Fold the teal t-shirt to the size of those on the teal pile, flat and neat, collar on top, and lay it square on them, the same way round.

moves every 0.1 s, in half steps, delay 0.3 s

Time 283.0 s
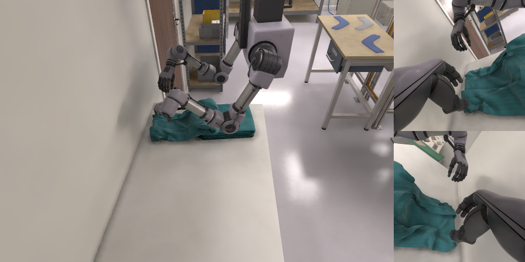C543 R443718585492597478466476409042t515519625i523576625m505575625r487576622l466576610e523715613 L444718518491597522538524411042t515481624i523425625m505425625r487424621l466424609e526715495

B496500500
B486500500
B471500500
B457500500
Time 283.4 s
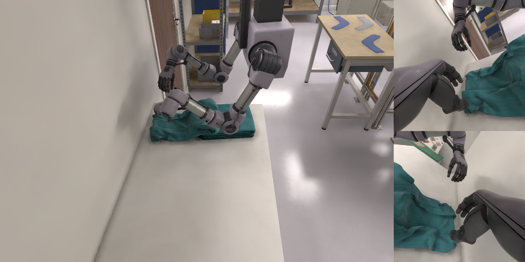C543 R443718585492597477466476409042t515519625i523576625m505575625r487576622l466576610e523715613 L444718518490597523538525411042t515481624i523425625m505425625r487424621l466424609e526715495

B446500499
B441500499
B440500499
B443500500
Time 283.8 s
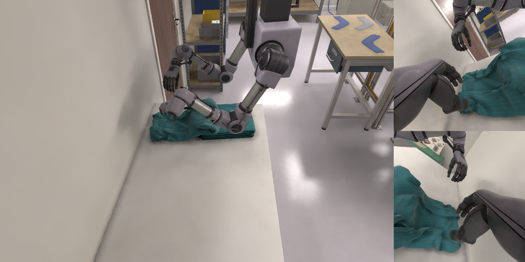C543 R453718585492597477466476409042t515519625i523576625m505575625r487576622l466576610e533715614 L455718519490597523538525411042t515481624i523425625m505425625r487424621l466424609e537715495

B452500500
B463499500
B478499500
B492500500
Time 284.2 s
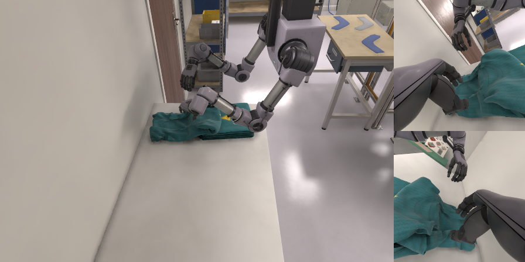C543 R479718586492597477466476409042t515519625i523576625m505575625r487576622l466576610e559715615 L481718520491597523538524411042t515481624i523425625m505425625r487424621l466424609e562715496

hold
hold
hold
hold
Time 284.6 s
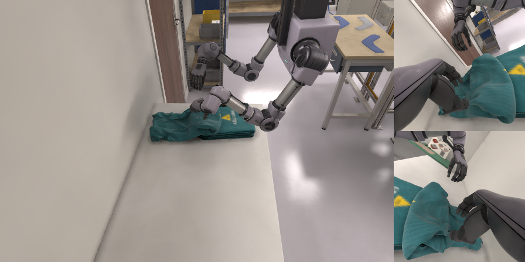C543 R490718587492597477466476409042t515519625i523576625m505575625r487576622l466576610e570715615 L492718521490597523538525411042t515481624i523425625m505425625r487424621l466424609e573715496

hold
hold
R499504497503498499500t500498500i500501500m500502500r500502500l500502500 L499506502498502499500t500503500i500498500m500498500r500498500l500498500
R499510493505494498500t500495500i500505500m500505500r500505500l499505500 L497510505495504497500t500506500i500495500m500495500r500495500l499495500
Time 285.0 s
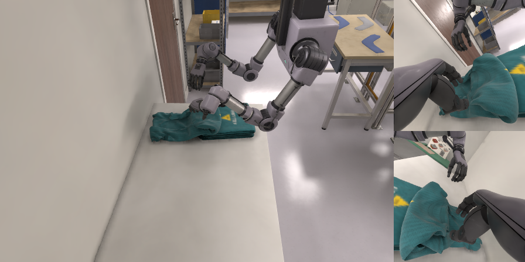C543 R489718586492597477466476409042t515519625i523576625m505575625r487576622l466576610e569715615 L491718520490597523538525411042t515481624i523425625m505425625r487424621l466424609e572715496

R498514490507492499500t500493500i501506500m500506500r499506500l499506500 L494514506492506498500t500505500
R497518489508492498500 L492518507492508498500
R499524486511490497500 L494526508490510497500
R498528483513488498500i500501500m500501500r500501500 L493530510488512496500
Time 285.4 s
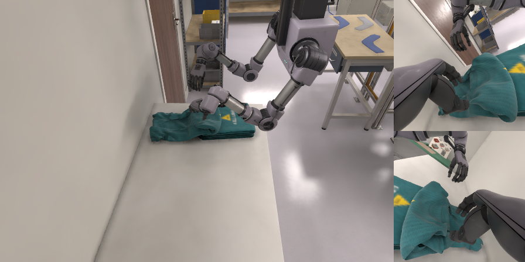C543 R489719586493598479467478408046t515516625i523577625m505578625r486578622l465578610e569714613 L491719521492597521537523410047t515484624i523423625m505423625r486422621l465422609e571714498

R496532482513488498500 L492532511487512495500
R497536485514488496500 L492538511487512495500
R499542486514488496500 L493542512488510496500
R498542487512492499500 L495544509488508498500
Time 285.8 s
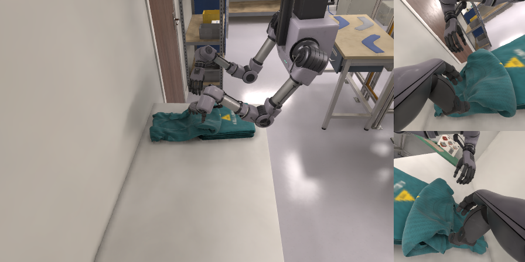C543 R489724583496599486474485405055t515511625i524582625m505582625r486582622l465582610e566713606 L489725522495599515531516406052t515487624i523420625m505420625r486420621l465420609e568713503

R498542487509494500500 L496544507489506499500
R500542491507494499500 L499542506492506498500
R499538493505496498500 L500538504494504499500
R498534495504498500500 L498534504496504500500
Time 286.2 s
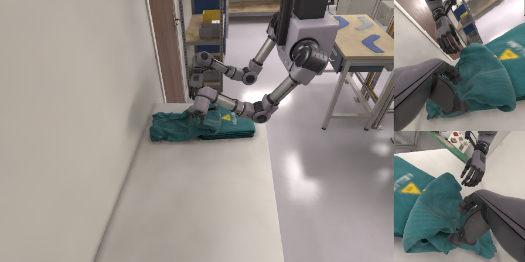C543 R488733580499600495481494402056t515511625i524582625m505582625r486582622l465582610e565712599 L488733524499600506524506403052t515487624i523420625m505420625r486420621l465420609e566711509

R499528497503498499500 L499528502
R501524498 L499522502498500499500
R500518500502500501500 L500518500
R500514500 L501514503
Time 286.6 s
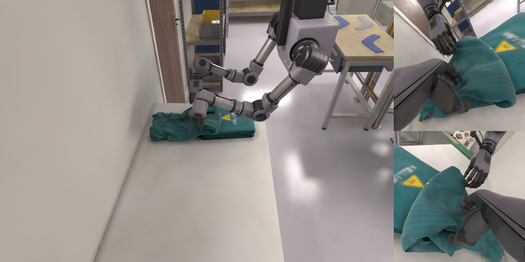C543 R488741579500600499485499401056t515511625i524582625m505582625r486582622l465582610e566711596 L488742525500600501520501402052t515487624i523420625m505420625r486420621l465420609e566711511

L502508501499500502500
L500502500
hold
hold
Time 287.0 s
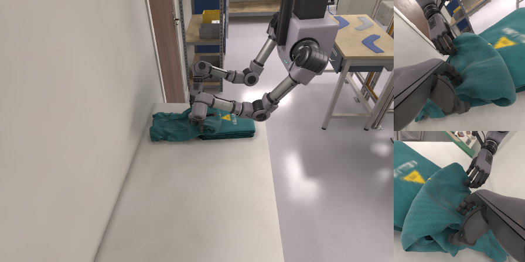C543 R488745579500600500485500401056t515511625i524582625m505582625r486582622l465582610e566712596 L488746525501600501520500402052t515487624i523420625m505420625r486420621l465420609e567711511

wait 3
Rt500503500i500497500m500496500r500497500l500498500 Lt500495500i500503500m500504500r500503500l501504500
Rt500505500i500495500m500495500r500495500l501495500 Lt500494500i500505500m500505500r500505500l501506500
Rm500495500l501497500 Lt500494500m500505500
Rt500504500i500495500m500495500r500495500l501497500 Lt500499500i500501500m500501500r500505500l501503500
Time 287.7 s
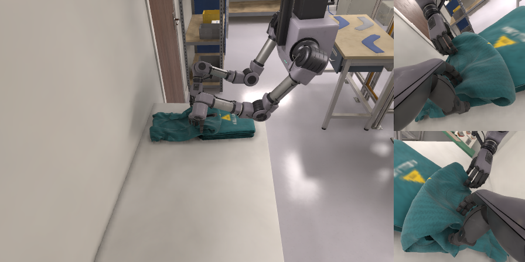C543 R488745579500600500485500401056t515511625i524582625m505582625r486582622l465582610e566712596 L488746525500600500520500402052t515486624i523420625m505420625r486420621l465420609e567711512

Rt500504500i500496500m500496500r500496500l501497500 Lt501490498i500505499m500503499r501506500l501504500
Rt500504500 Lt500501500i500501500m500502500r500500501l500501500
Rt501509498i500496499m500497499r500496500l501496500 Lt500497500i500503500m500502500r500501500l500501500
Rt502524494i499487497m500493498r501494500l501493500 Lt501488498i499507499m500504499r500504500l501503500
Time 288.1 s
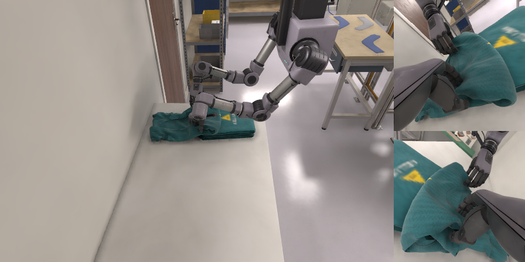C543 R488745579500600500485500401044t515516625i523576625m505575625r487576622l466577610e566712596 L488746525500600500520500402041t515481624i523424625m505425625r487426621l466426609e567711512

Rt504537487i498480495m500489497r501494500l501493500 Lt500499500i500502500m500502500r500504500
Rt504536484i498479494m500487497r500495500l501494500 Lt500500501i500503501m500504501r500505500l501504500
Rt503524488i499484495m500489497r501494500l501494500 Lt499502502i500503501m500503501
Rt502515493m500491498r501493500l501494499 Li500504500m500504500
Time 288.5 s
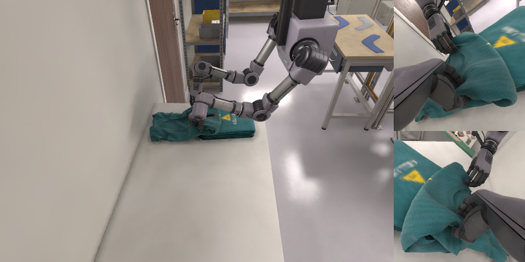C543 R488745579500600500485500401018t516535621i522565623m505569624r487570622l467571610e566712596 L488746525500600500520500402027t516471623i523430625m505429624r487430622l467429609e567711512

Rt501509497i499487497m500493499r501493500l501494499 Lt501484495i499509497m500505498r500504500l501504500
Rt500503500i499490498l501495500 Lt500499500i500502500m500501500r500500501l500501500
Rt502514493i499483494m500491497r500495500l501496500 Lt500500501i500502501m500502501r500502500l500502500
Rt503519491i498481493m500490497r500496500l501497500 Lt499502502i500502501m500503501r500504500l501504500
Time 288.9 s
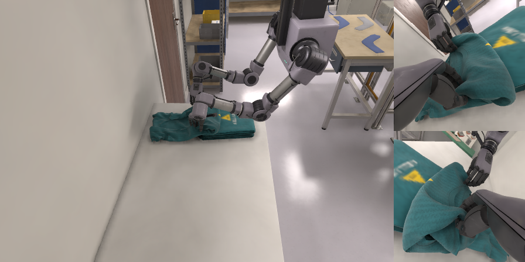C543 R488745579500600500485500401000t517547618i522562624m505562624r488563622l469563609e566712596 L488746525500600500520500402025t515472625i522433625m505433625r487434621l468432609e567711512

Rt503524486i498478491m500489496r500496499 Lt500497500i500505500m500505500r501506500
Rt504526485i498477490m500488495l500498500 Lt500495500i499506500m500506500r500505500l501504500
Rt504527484i498476489m500487494r500496499l501498500 Lt500495500i499506500m500506500r501506500l501504500
Lt500496500i499506500m500506500r501506500l501504500
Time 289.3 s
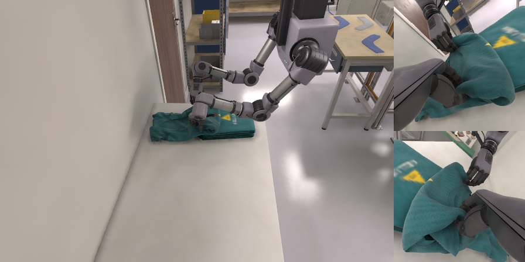C543 R488745579500600500485500401000t517546619i522561625m505560625r488559623l470558609e566712596 L488746525500600500520500402017t515468625i522437626m505437626r488438622l469437609e567711512

R500498500498500499500t504527484i498475489r500496499l500498500 L502498501t500495500i499507500m500506500r501506500l501504500
R502494501496500500500i498474489m500486494 L502492501504500500500t500495500i499507499m500506499r501506500l501505500
R501488503493502501500r500496499 L504486502509500500500t500494499i499509498m500507499r501506499l501505500
R501484503490502502500t504528483l500499500 L506482501511498501500t500492499m500507499r500505499l501505500
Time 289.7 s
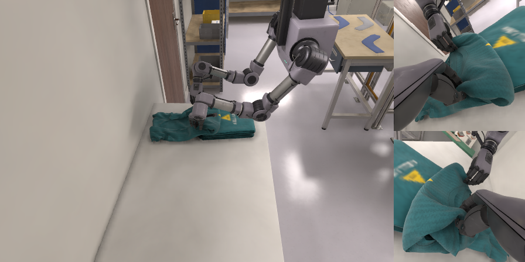C543 R488745579500600500485500401000t517546619i522562625m505560625r488557622l470556609e566712596 L488746525500600500520500402005t515463625i521443626m505444626r489445622l470442609e567711512

R501482503487502502500i498473488m500486494r500496499l500499500 L508480502512498502500t500496499m500507499l501505500
R502480505486504501500 L508476502514496503500t502478492i499512495m500507496l501505500
R503474506483506502500l500499500 L512472499516496504500t505461482i498522491m500512493
R508470506482506504500t504529482m500485493r500496499 L515468497518494505500t508451470i498528485m500515490
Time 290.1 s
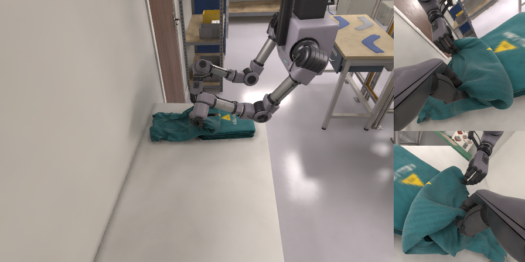C543 R488743579499600494484494401000t517546619i522562626m505559625r488556623l470554609e567712598 L488743526499600506521506402002t515464626i521447626m505448627r489452621l471448609e568712510

R512470507482506504500i498472488 L518470496518492505500
R517470507480508503500 L522470493518492505500i498529485r500501500
R521472507483510502500l500499500 L523470494516492504500
R524472506485510503500t504530482m500485493r500496499 L523472494516490504500t508453471m500516491
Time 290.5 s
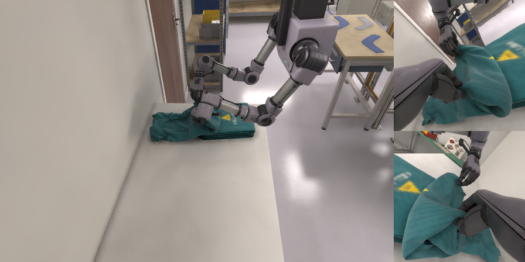C543 R489737580496598482480482404000t517546620i522562626m505559626r489555623l471553609e569714605 L491736526495598518524519405000t515462625i521447626m505448627r489452621l472452609e572714505

R524478506486508504500i498472487 L522478496514490503500
R522480505487508502500 L520482497512492502500
R520484504490508502500i498471487m500484492r500496499l500499500 L515486497510494503500
R516486504492506502500t505530481 L514486496507494504500
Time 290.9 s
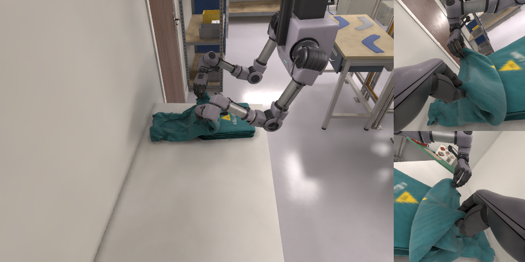C543 R494730580492595471475470408000t516546620i522561626m505558626r489555623l471553609e575717612 L496730525490595529530530410000t515461625i521446627m505447627r489452622l472452609e579718499

R512490502r500495498 L511492497
R506496501497502501500t505531481 L504496500503498499500
hold
L500500500
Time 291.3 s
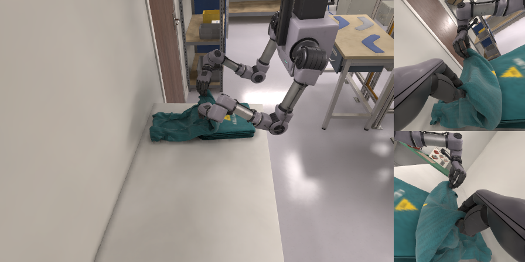C543 R498727581488593465471463412000t516546620i522562627m505558626r489555623l471552609e582720617 L499727525487593534533537413000t514461625i521446627m505447627r489452622l472452609e585719494

hold
Ri497470486
hold
R497500501 L498500499
Rr501490496
R499500502
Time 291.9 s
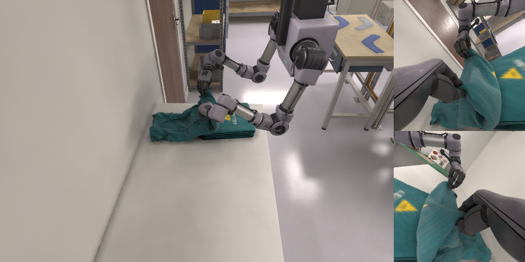C543 R498727581488593464471462412000t516547620i522562627m505558626r489554623l471552609e583720617 L499727525487593535534537414000t514461625i521446627m505447627r489452622l472452609e586720494

R499500502
Rm500484492l500499500
hold
R500500500
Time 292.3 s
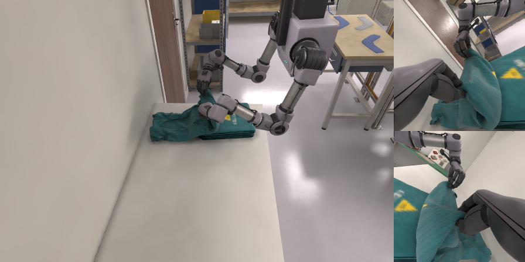C543 R498727581488593464471462412000t516547620i522562627m505558626r489552623l471552609e583720617 L499727525487593535534537414000t514461625i521446627m505447627r489452622l472452609e586720494

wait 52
B499500500
B492500500
B478500500
B464500500
L510504498500500500500 B452500500
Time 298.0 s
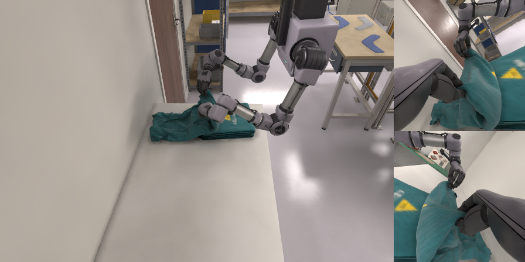C543 R498727581488593464471462412000t517547620i522562627m505558626r489552623l471551609e583720618 L499727525487593535534537414000t514461625i521446627m505447627r489452622l472452609e586720494

B444500500
B440500500
B441500500
B446500500
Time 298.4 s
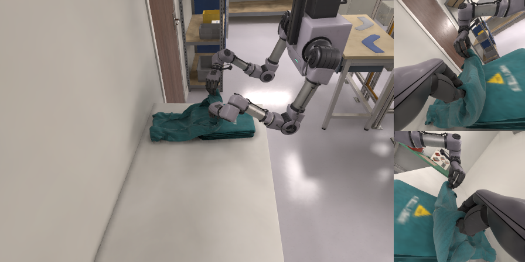C543 R514727582488593464471462412000t517547620i522562627m505558626r489552623l471551609e596720618 L516727525487593535534537414000t514461625i521446627m505447627r489452622l472452609e599720494

B453500500
B466500500
B480500500
hold
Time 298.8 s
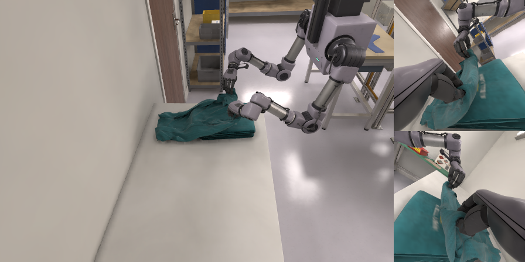C543 R540727583488593464471463412000t517547620i522562627m505558626r489552623l471551609e622720619 L541727526487593535534537414000t514461625i521446627m505447627r489452622l472452609e625720494

hold
hold
hold
hold
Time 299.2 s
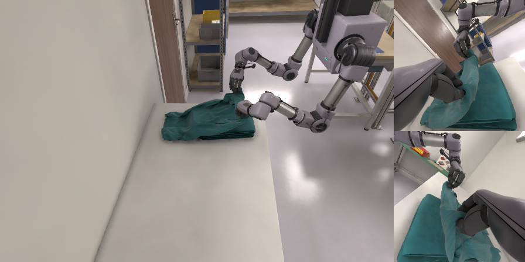C543 R547727583488593464471462412000t517547620i522562627m505558626r489552623l471551609e632720619 L548727526486593535534537414000t514461625i521446627m505447627r489452622l472452609e635720495

hold
hold
hold
R506504501497498505500 L507504499502502505500
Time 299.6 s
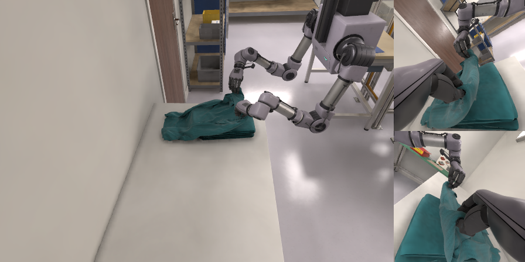C543 R546727583488593464471462412000t517547620i522562627m505558626r489552623l471551609e631720619 L548727526487593535534537414000t514461625i521446627m505447627r489452622l472452609e634720495

R514506503494498511500 L514506499505502512500
R521510502493498514500 L522510498508502515500
R524510501491496518500 L524512497509504518500
R525512504489494521500 L524514497509506521500
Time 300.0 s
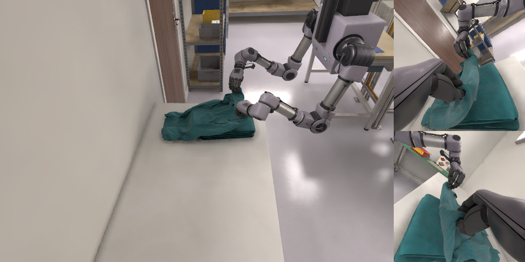C543 R547727583486592463472461412000t517547620i522562627m505558626r489551623l471551609e632720620 L548727526484592536532539414000t514461625i521446627m505447627r489452622l472452609e635720494

R528516506488494523500 L527516496510506523500
R533520506485492528500 L531520496512508529500t508453471
R534524504486490531500 L534524495513510532500
R531528505485488533500 L532528494514512534500
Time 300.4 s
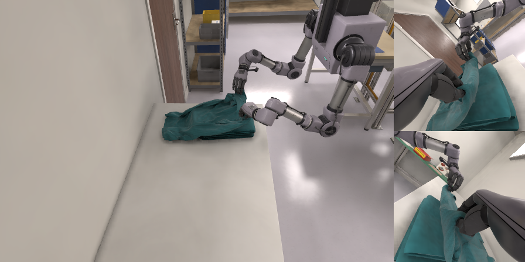C543 R552730583475586456481451415000t517547620i522563627m505558626r489551622l471551609e641721625 L553729526473586542523549416000t514461625i521446627m505447627r489452622l472452609e645721489

R530530507484488535500 L530530495514512534500
R528530506487488534500 L527530496512512533500
R527530505488486532500 L527532496512514533500
R520528504490486528500 L522530496509514530500
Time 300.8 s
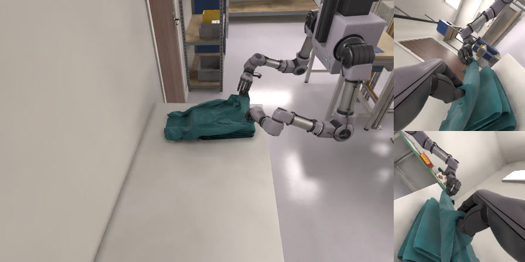C543 R558734584460573445501440420000t517547620i522563627m505558627r489551622l471551609e653720635 L559734525457574552503559420000t514461625i521446627m505447627r489452622l472452609e657720479

R516526504491488525500 L518526496508512527500
R513524505492490523500 L514524496506510523500
R512520504494490520500i497468486 L511520497503510520500
R510516503496492516500 L507516499502510517500
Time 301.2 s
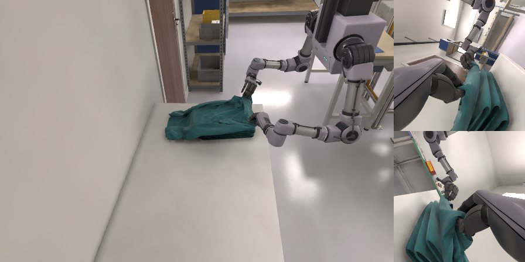C543 R563740584450558435522436426000t517548620i522563627m505558626r489551622l471551609e658718642 L564740525447558562482564425000t515461625i521446627m505447627r489452622l472452609e662719473

R505514503498494512500 L505514498504506514500
R505510503499496506500t504530481m500484492r501493497 L505508498502504508500
hold
L500500500
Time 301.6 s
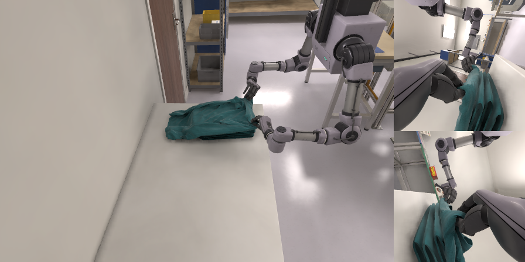C543 R565744585447548430535438430000t517548620i522563627m505557626r489550622l471551609e657718643 L566744525443548567468562429000t515461625i521446627m505447627r489452622l472452609e661718472

Rr500495497
hold
hold
Rr500494497
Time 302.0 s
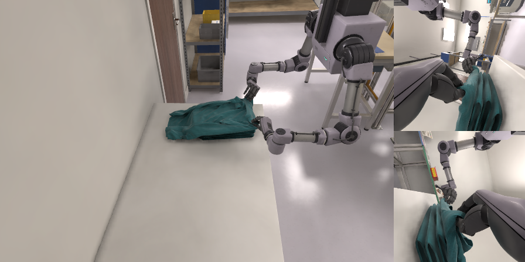C543 R565744585447546429537438431000t517548620i522563627m505557627r489549622l471551609e657718643 L567744524443546568465562430000t515461625i521446627m505447627r489452622l472452609e661718472

R503500499
hold
hold
hold
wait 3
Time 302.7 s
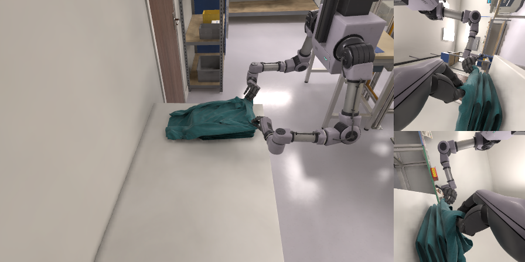C543 R565744585447547429537438431000t517548620i522563627m505557627r489550622l471551609e657718643 L567744524443546568465562430000t515461625i521446627m505447627r489452622l472452609e661718472

Rt504529482i497469486m500485492r500495497 Lt507455472i498529485m500515491l500499500
Rt501515492i498480491m500494495r500503499l499507501 Lt504470485i499516493m500505495r499493501l498491501
Rt499489502i500500497m500509498r498518501l496518501 Lt501501498i501494499m500488499r498483501l496483501
Rt498471505i501512498m500517499r498520500l496520500 Lt500522500i502481500m500479500r497472501l495477500
Rt498468505i501514499m500517500r498521499l496518499 Lt501526500i502478498m500481499r498480500l497484500
Ri501512500r499511499 Lm500488499r499489499
Rt500493500i500504500m500504500 Lt500507500i501494499m500496499l499494499
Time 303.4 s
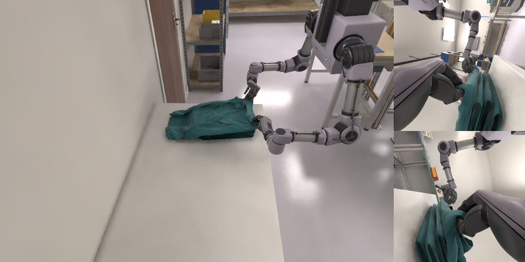C543 R565744585447547429537438431005t517543621i522563625m505563625r488561622l469563610e657718642 L567744524443546568465562430005t515460623i521442626m505439626r488440623l469439610e661718472

Li500499500r500499499
Rt500501500i500499500m500499500 Lt500499500i500501500
Li500501500
R501500503 L501498498
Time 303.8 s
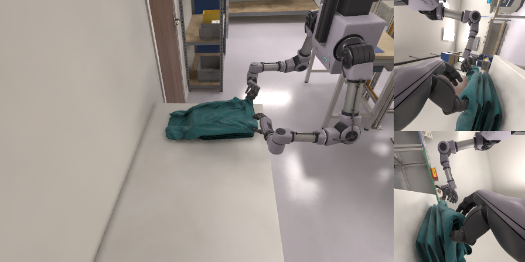C543 R565744585447547429537438431046t515516624i523577625m505577625r487576621l466577609e657718643 L567744524443546568465562430046t515483624i523422625m505423625r487424622l466425610e661718472

R509494509501500498500 L509494491499500497500
R514488516502500496500 L517488484498498495500
R518484521500500496500 L523484483498498492500
R518482521501500494500 L521482482498498492500
R515480519502502492500 L517482482498498492500
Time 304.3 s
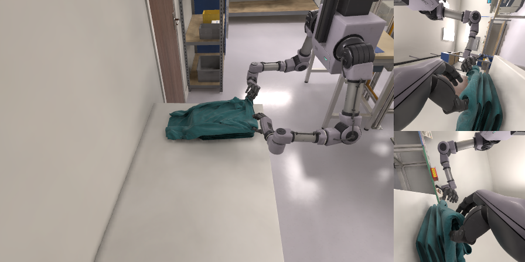C543 R566744586447547429537438431044t515517625i523576625m505576625r487576621l466577609e658718644 L567744524444546568466562429044t515482624i523423625m505423625r487424622l466423609e662718471

R510478519504502493500 L510480481498498492500
R506478519505504491500 L505476482497496489500
R501474519505506487500 L499474486496494486500
R498470517507508483500 L497472485493492483500
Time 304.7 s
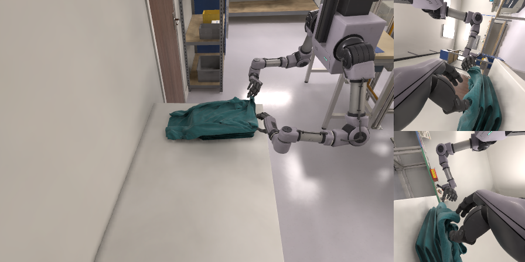C543 R570740590449550430534437430044t515517625i523576625m505576625r487576621l466577609e661714651 L572740520445551566471562428044t515482624i523423625m505423625r487424622l466423609e667714464

R498468517510510481500 L495468484491490479500
R496464516512514477500 L495464484488486476500
R493464514513516475500 L494464486488484476500
R489464512514516473500 L493464487489482474500
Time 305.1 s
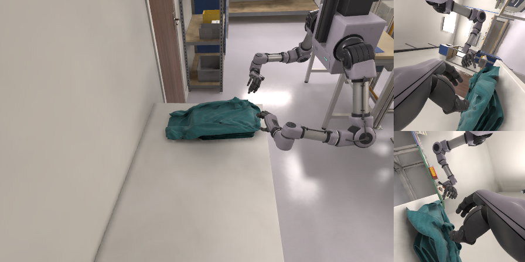C543 R570735594451558435525438426044t515517625i523576625m505576625r487576621l466577609e663710659 L572735516448559562480562424044t515482624i523423625m505423625r487424622l466423609e668710457

R486464509514516473500 L489464490487484473500
R482468504515516476500 L487468491486486475500
R478472502514514478500 L483470493487486477500
R470472498514512478500 L473474495487488477500
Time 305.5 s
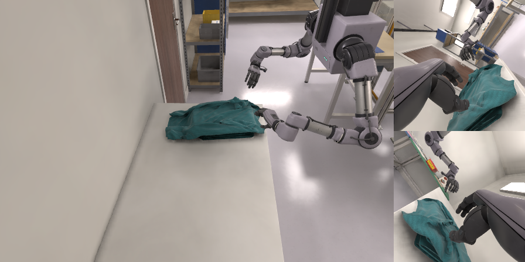C543 R569728598457573446505443418044t515517625i523576625m505576625r487576621l466577609e663705666 L571728512455573551500557418044t515482624i523423625m505423625r487424622l466423609e669706450

R458474498514512478500 L461474497487488477500
R445474498514512478500 L448474500486488479500
R440476498515510481500 L441476500488490480500
R437480496514508482500 L434480501488492480500
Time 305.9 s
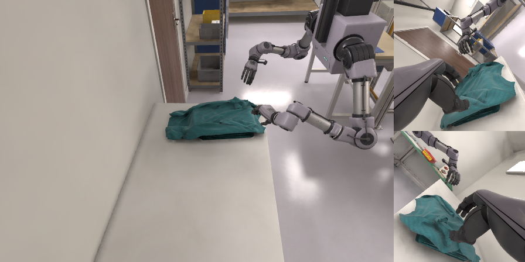C543 R565722599467585459487452413044t515517625i523576625m505576625r487576621l466577609e658708661 L568722510465585539518547414044t515482624i523423625m505423625r487424622l466423609e663709453

R430482495513508484500 L428482503489492483500
R429484494512506486500 L429484506488494485500
R434486492512506486500 L431486506490494485500
R438488492511506488500 L435488507490496488500
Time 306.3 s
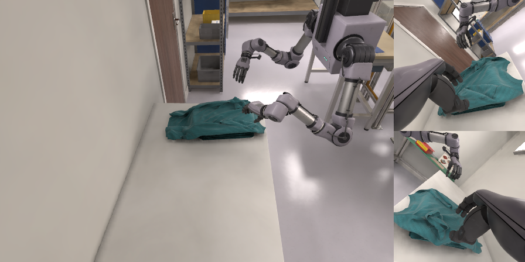C543 R553718599477592470474464410044t515517625i523576625m505576625r487576621l466577609e640715646 L556718510476593529531535412044t515482624i523423625m505423625r487424622l466423609e645715468

R439490491507504490500 L438490506491496491500
R443492492507504490500 L441492505491496491500
R446494492508502493500 L444494507493496492500
R450494492507502495500 L449494507494498494500
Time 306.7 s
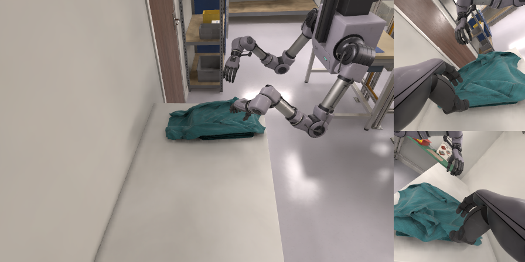C543 R539715598486597478467475409044t515517625i523576625m505576625r487576621l466577609e621714630 L541715510486597521538525411044t515482624i523424625m505423625r487424622l466423609e624714483

R455496492507502495500 L454496505494498494500
R459496492507502495500 L459496505494498494500
R464496492505502496500 L464496504495498497500
R480498496 L478498502
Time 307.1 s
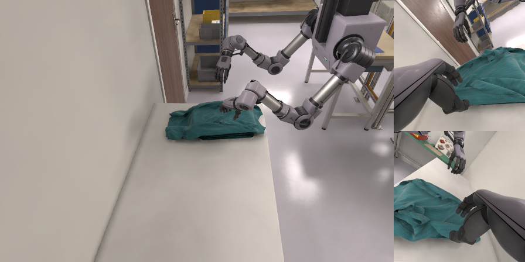C543 R527714596492598483464481409044t515517625i523576625m505576625r487576621l466577609e608708622 L529714512492598516541518411044t515482624i523424625m505423625r487424622l466423609e611708491

L493500501500500500500
R502502501
hold
B499500500
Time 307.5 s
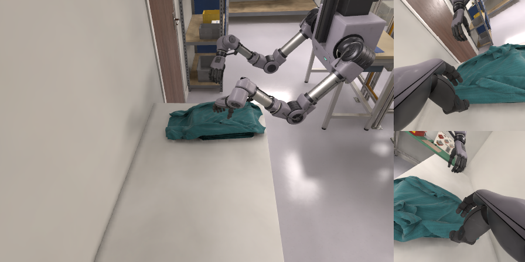C543 R520713595495599486462486409044t515517625i523576625m505576625r487576621l466577609e601703617 L522713512494599512543514411044t515482624i523424625m505423625r487424622l466423609e604703495

B489500500
B474500499
B459501498
B453501498
